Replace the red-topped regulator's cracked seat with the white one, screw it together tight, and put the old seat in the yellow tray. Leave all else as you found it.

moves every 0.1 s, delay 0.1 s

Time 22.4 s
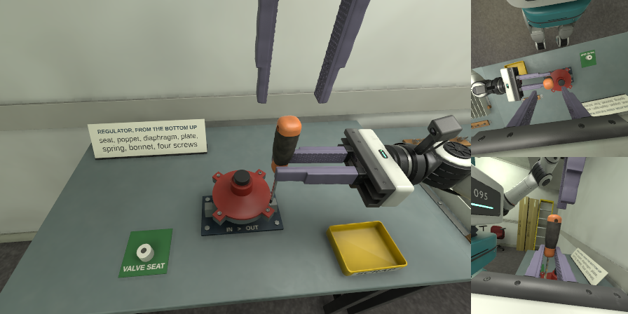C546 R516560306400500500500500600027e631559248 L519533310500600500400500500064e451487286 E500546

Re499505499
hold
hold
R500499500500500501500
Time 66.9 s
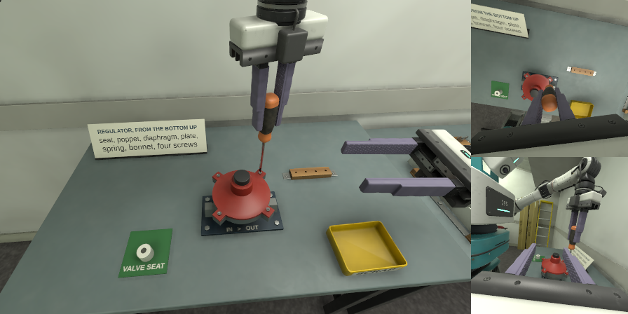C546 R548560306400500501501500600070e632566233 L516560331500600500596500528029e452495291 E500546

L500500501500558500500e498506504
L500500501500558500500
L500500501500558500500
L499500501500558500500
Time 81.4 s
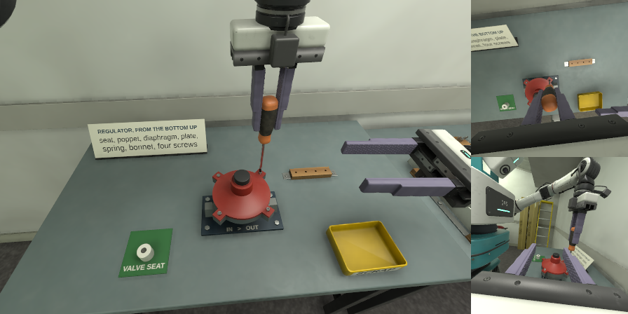C545 R548560306400500501501500600070e632566233 L516561332500600500597500523029e452497293 E500546

L501503500500440500500
L501502500500445500500e506489492
L501498500500466500500
L501495500500491500500
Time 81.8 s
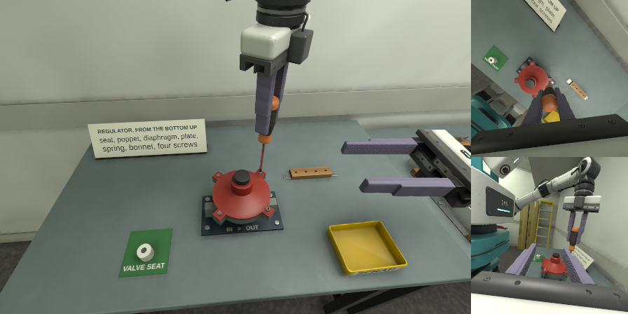C545 R548560306400500501501500600070e632566233 L516561332501600500546500589029e453493290 E500546

L500494500500521500500
L499497499500546500500
L499500499500556500500
L499500500500557500500
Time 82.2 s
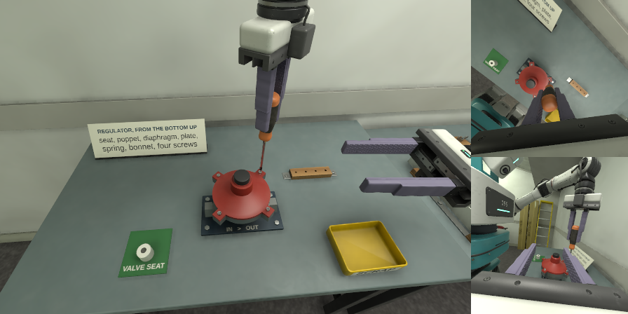C545 R548560306400500501501500600070e632566233 L516559332500600500567500574029e453494290 E500546

L499500500500558500500
L500500501500558500500
L499500501500558500500
L499499500500558500500
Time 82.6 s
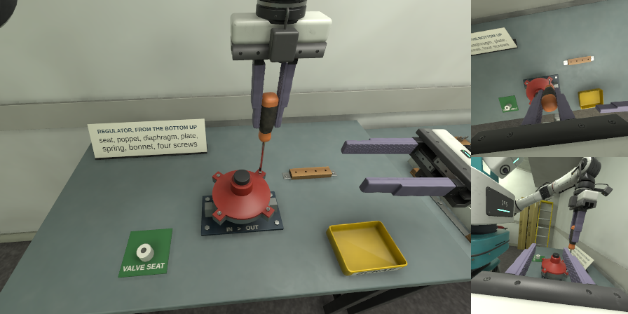C545 R548560306400500501501500600070e632566233 L516559332500600500600500496029e452498293 E500546

L499500500500558500500
L500500501500558500500e499506503
L500500501500558500500
L500500501500558500500
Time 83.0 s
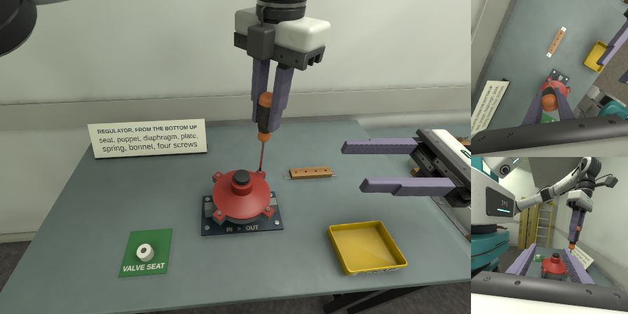C546 R548560306400500501501500600070e632566233 L515559332500600500560500420029e451502295 E500546

L500500501500558500500
L500499501500557500500
L501500500500557500500
L501500500500558500500
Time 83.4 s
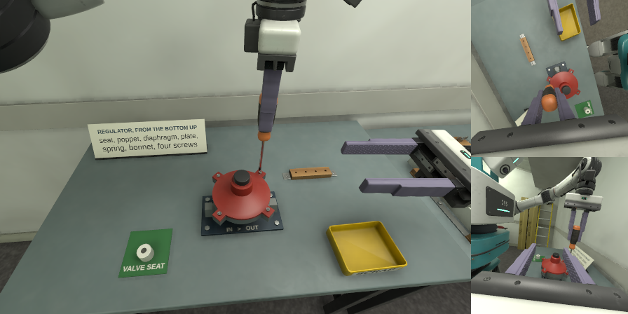C546 R548561306400500501501500600070e632566233 L515559332500600500477500403029e451505296 E500546

L501500500500558500500
L501500500500558500500
L501500500500558500500e502502501
L501500500500558500500
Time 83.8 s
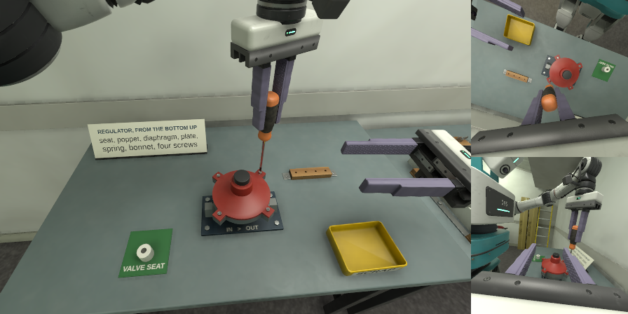C546 R548560306400500501501500600070e632566233 L516559332500600500410500456029e451508297 E500546

L501500500500558500500
L500502500500554500500
L500505500500534500500
L500506500
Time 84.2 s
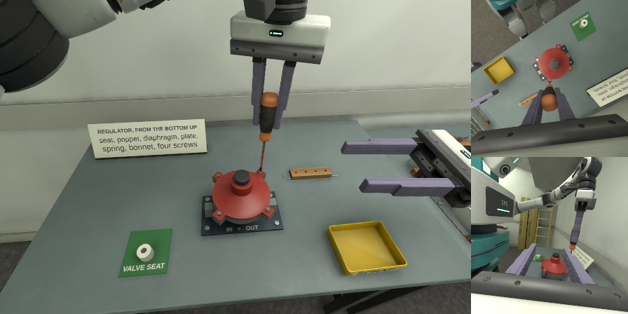C546 R548560306400500501501500600070e632566233 L516560332500600500411500545029e451510298 E500546

L500504499
L500503500500500500500
hold
hold
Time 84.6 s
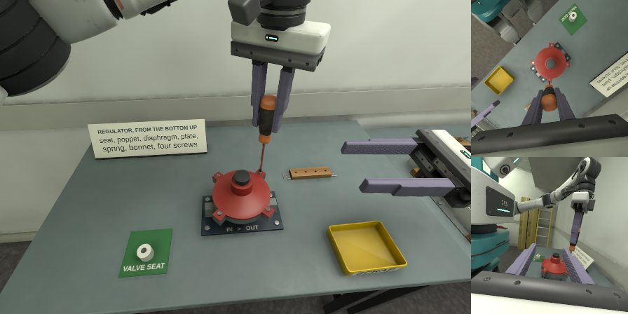C545 R548560306400500501501500600070e632566233 L516561332500600500413500549029e451510299 E500546

L500503500500475501500
L500503500500451501500
L499503500500442500500
L499503500500441500500
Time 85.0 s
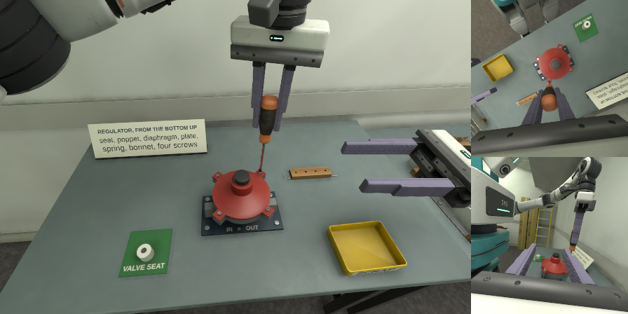C545 R548560306400500501501500600070e632566233 L516561332500600500401500515029e451510298 E500546

L499503500500441500500
L499503500500441500500e500493498
L499503500499441500500
L499503500499441500500
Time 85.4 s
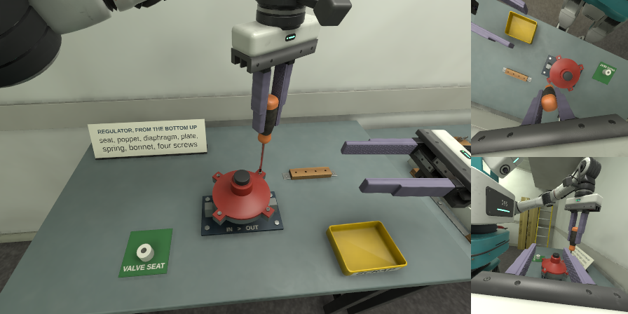C545 R548560306400500501501500600070e632566233 L516561332500600501425500434029e450507297 E500546

L499503499500441500500
L500503499500441501500
L500503499499441501500
L500503499499441500500e501491496
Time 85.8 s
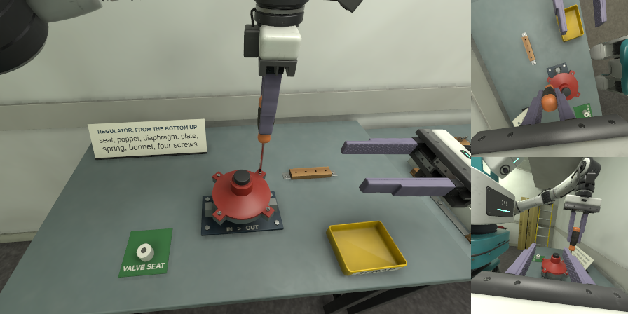C545 R548560306400500501501500600070e632566233 L516561332500600500504500400029e450505297 E500546

L500503499500441500500
L500503499500441500500
L501503499500441500500
L501503499499441500500
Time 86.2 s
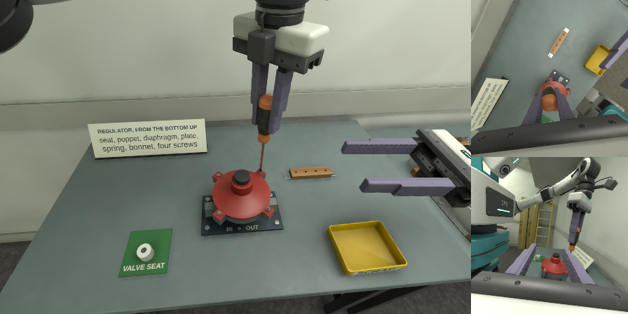C545 R548560306400500501501500600070e632566233 L516561332500600500579500439029e451501295 E500546

L501503499499441500500
L501503499499441500500
L501503499500441500500
L501503500500441501500
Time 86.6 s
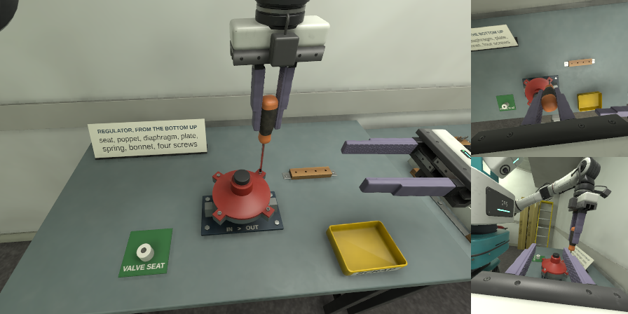C545 R548560306400500501501500600070e632566233 L516561332501600500597499523029e451498293 E500546

L501503500499441500500e507490494
L501502501499444500500
L501499500500463500500
L501496500500485500500
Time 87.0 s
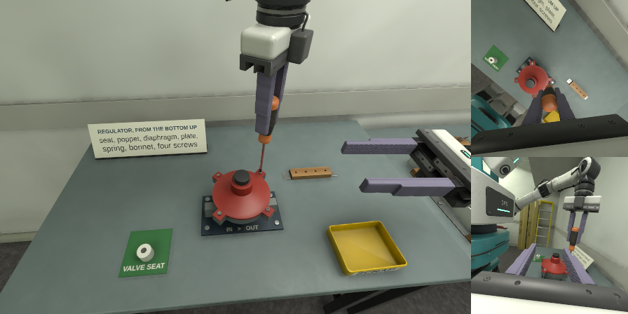C545 R548560306400500501501500600070e632566233 L516561332500600500546500589029e453494290 E500546

L500495500500497500500
L499496500500506500500
L498496500500527500500
L496495501500547500500
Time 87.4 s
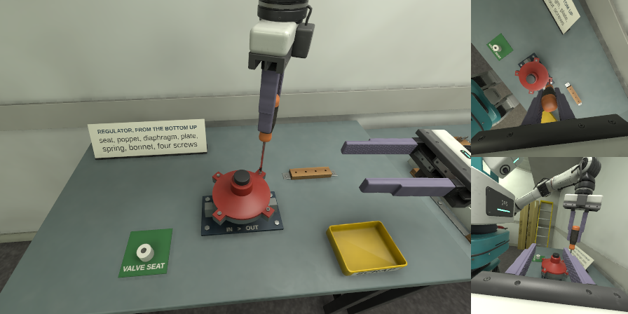C545 R548560306400500501501500600070e632566233 L516559332500600500538500593029e454493289 E500546

L494496502500555500500
L491497502500557500500
L489499502500558500500
L486499502500558500500
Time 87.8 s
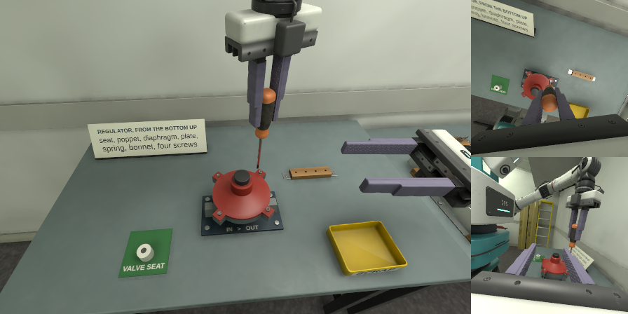C545 R548560306400500501501500600070e632566233 L514558332500600500592500539029e450496292 E500546

L485499502500558500500
L485499501500558500500
L484500500500558500500e484504503
L484500500500558500500
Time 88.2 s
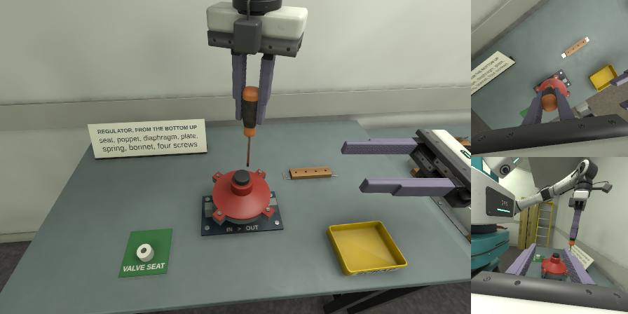C545 R548560306400500501501500600070e632566233 L507557333500600500589500454029e443499294 E500546

L484500500500558500500
L485501499500558501500
L485501499500558500500
L485501498499558500500
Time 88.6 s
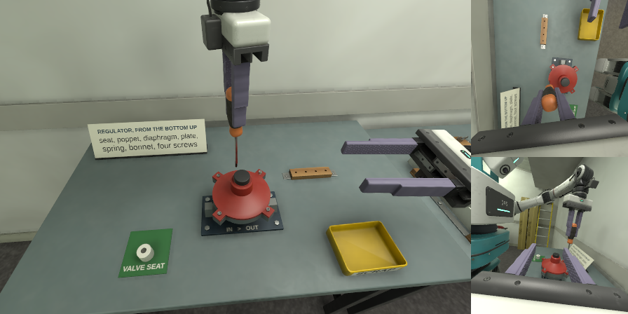C546 R548560306400500501501500600070e632566233 L500558333500600500520500402029e436502296 E500546

L486501497500558500500
L487502497500558501500
L489502497500558501500e489505500
L491502496500558500500
